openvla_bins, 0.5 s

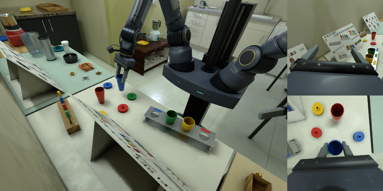R -124 -91 737, -28 85 45, -66 -51 55, 46. L 345 75 330, -98 14 -14, -18 -33 93, 110. Base. Camera 1329, 5 -77 -64

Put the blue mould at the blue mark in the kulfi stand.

174 150 85 131 74 84 84 128 128 128 128 128 128 255 128 128 128
